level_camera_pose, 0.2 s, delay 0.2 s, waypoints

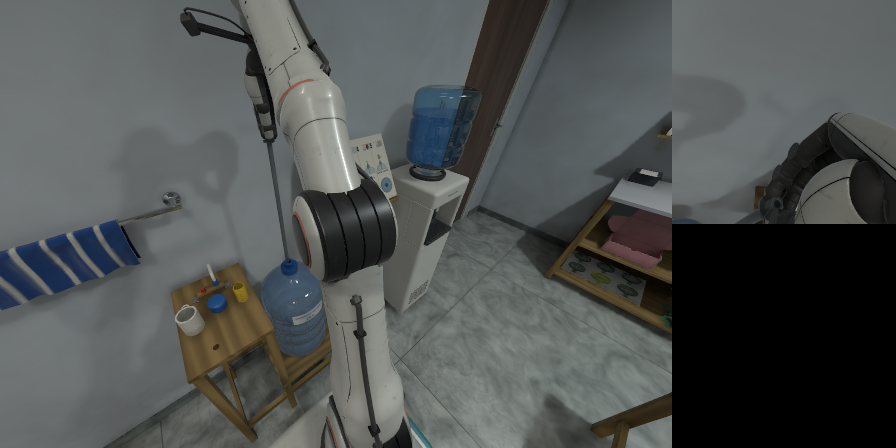R -178 158 622, 1 100 0, -26 0 96, 5, tips 22 52 176, 34 82 178, 9 75 178, -15 61 79, -31 59 72. Base. Camera 698, 0 60 80, 100 0 0
R455540406501600500474500596005t500500500i500500500m500500500r500500500l500500500 B500500500

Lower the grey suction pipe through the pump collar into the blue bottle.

R455539405501600500474500597000t503510497i499492498r500500499l501499501 B500499500
